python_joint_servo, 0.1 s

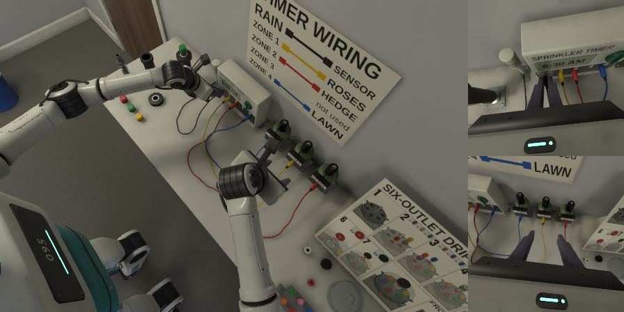R joints 83 28 -72 91 -126 86 56, 635 -119 193, 58 2 -81, 4 -100 0, 61. L joints 68 32 -62 64 -132 64 32, 733 276 66, 59 2 -81, 4 -100 1, 11. Torso joints 328. Base. Camera 369 -241 875, 28 31 -91, 77 -63 2
right.servo_j([1.454, 0.489, -1.250, 1.593, -2.196, 1.502, 0.983])
right.gripper.move(0.061)
left.servo_j([1.183, 0.552, -1.090, 1.111, -2.300, 1.108, 0.566])
left.gripper.move(0.011)
torso.move(0.328)
base.move(0.000, 0.000, 0.000)

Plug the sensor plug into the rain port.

right.servo_j([1.452, 0.487, -1.251, 1.583, -2.195, 1.497, 0.977])
left.servo_j([1.191, 0.521, -1.090, 1.042, -2.310, 1.060, 0.542])
left.gripper.move(0.000)
